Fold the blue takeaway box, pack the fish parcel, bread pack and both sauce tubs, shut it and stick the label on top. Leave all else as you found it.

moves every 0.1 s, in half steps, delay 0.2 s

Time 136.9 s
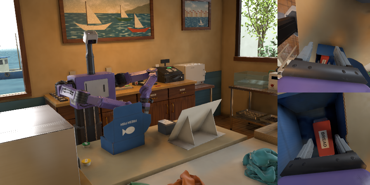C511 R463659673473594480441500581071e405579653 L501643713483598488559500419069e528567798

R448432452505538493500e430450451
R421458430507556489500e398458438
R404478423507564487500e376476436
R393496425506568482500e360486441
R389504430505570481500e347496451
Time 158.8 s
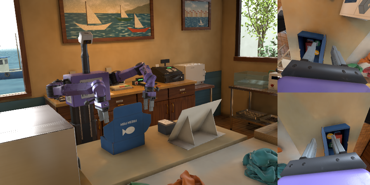C511 R442615627508599506441500581050e360568655 L513615679491599494559500419050e504552765

hold
L503502500
hold
hold
hold
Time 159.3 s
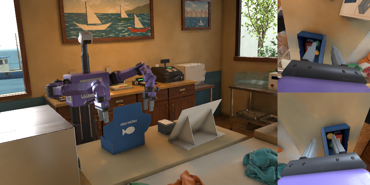C511 R442615627508599506441500581050e360568655 L513616679491599494559500419050e504552764

hold
Le510520502
Le515536503
L500500500e519552505
L500500500e518556506
Le515558503
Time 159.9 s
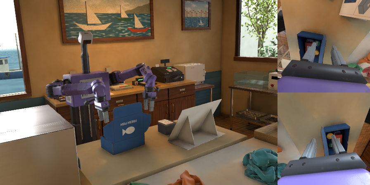C511 R442615627508599506441500581050e360568655 L513616678491599494559500419050e506557765

Le511554501
Le507552497
Le504544499
hold
R500500500
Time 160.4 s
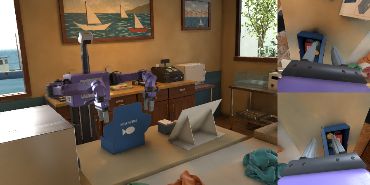C511 R442615627508599506441500581050e360568655 L513616678491599494559500419050e509568765

hold
hold
R501528502 L496528498
R505554503 L495554497
R505566503e499534498 L495566497
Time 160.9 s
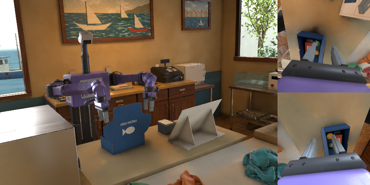C511 R442617627508599506441500581050e360569655 L513618678492599494559500419050e509570765

R505552503500500500460 L496554495500500500460e500526497
R501532502499500498460 L497532497500500500460e500520500
R500518503499504498462 L496518501500496500465
R495506509499516498500 L493506508499484498500
R491506515500532500500 L490502513499468498500
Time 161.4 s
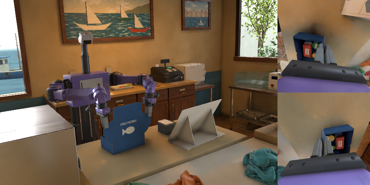C511 R443626628508599506441500581002e360574654 L512626678491599494559500419005e509574765

R489506519500544500500 L484502515500456500500
R489506522500548500500 L484502515500450500500
R489506524500550500500 L481504515500450500500e511492530
R490506526499550498500 L479504515497450500500e511492527
R491506528500550497500 L479504515497448500500e510492525
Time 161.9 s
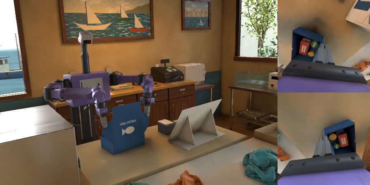C511 R441626631511599502466502594002e355571654 L509627681495599490579498439002e511572770

R494506528499550496500e477494498 L477504513497448500500e508490522
R495506529499550496500e480494498 L476504512497448500500e505488519
R497508528499550496500e482494499 L476504512496450498500e505492516
R498508530498550494500e484490500 L475506510494450499500
R498508530498550494500e490488500 L475506510493450498500
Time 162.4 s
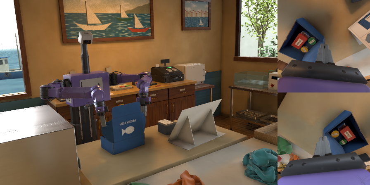C511 R440626637514599495502505600002e350569653 L504627684500599485596495472002e513571775

R500510531497550493500e490492500 L473508509492452499500
R501510530497550493500 L472508507492452499500
R501510530497548490500 L472508507490452500500
R504512530497548490500 L471508505489452499500
R504512530496548488500 L473510504487452500500
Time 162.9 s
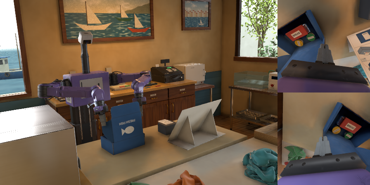C511 R440628644517597485541507591002e347567653 L498628686509597479599494512002e514569778

R505512529497548487500 L473510504487452500500
R507514528496548485500e506494501 L473510501486452501500e497494497
R507514528497546484500e507498499 L473512501486454501500e496494495
R507514528496546483500e510498500 L473512501483454501500e495500491
R509514527496546483500e510498500 L473512501483456501500
